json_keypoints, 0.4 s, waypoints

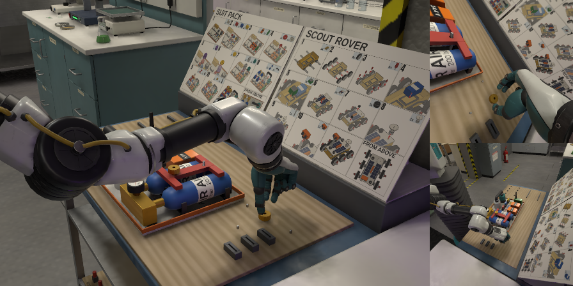R 501 -561 34, -1 0 -100, 100 1 -1, 37, tips 15 21 124, 24 73 125, 6 73 125, -10 40 66, -21 40 60. Base. Camera -265 -833 535, 81 41 -42, 45 -89 0
{"arm": {"points": [501.8, -561.3, 153.8, 472.5, -561.0, 33.9, 529.6, -560.5, 33.6], "thumb": [14.6, 20.6, 124.2], "index": [23.9, 72.5, 125.5], "middle": [6.4, 72.8, 125.2], "ring": [-9.9, 40.3, 66.2], "little": [-21.4, 39.5, 59.6]}, "base": [0.0, 0.0, 0.000]}

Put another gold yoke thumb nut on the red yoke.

{"arm": {"points": [501.1, -559.6, 124.8, 472.1, -560.1, 4.9, 529.4, -559.7, 4.8], "thumb": [14.7, 20.3, 124.2], "index": [23.9, 72.4, 125.5], "middle": [6.3, 72.8, 125.2], "ring": [-9.9, 40.4, 65.8], "little": [-20.8, 39.6, 59.0]}, "base": [-0.2, -0.1, 0.000]}
